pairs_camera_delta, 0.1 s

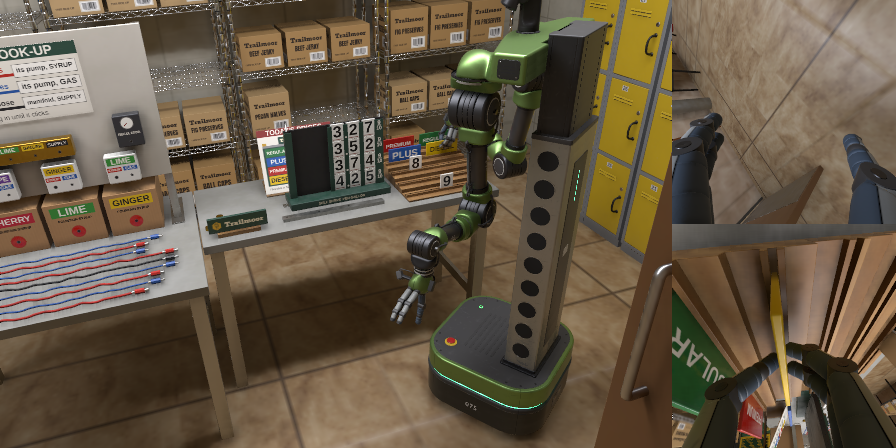R 468 -349 2416, -35 89 30, 31 41 -86, 4, tips 0 -11 146, 12 9 147, -12 9 147. L 216 283 1641, -33 94 2, 55 18 82, 126, tips 0 75 145, 12 -74 147, -12 -74 147. Base. Camera 1760, -6 -87 -49

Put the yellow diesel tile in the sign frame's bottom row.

R: position x=-1 y=-8 z=-4 grip=-3 thumb thumb_x=+0 thumb_y=+9 thumb_z=-4 index index_x=+0 index_y=-3 index_z=-2 middle middle_x=+0 middle_y=-6 middle_z=-2 | L: position x=+0 y=+0 z=+0
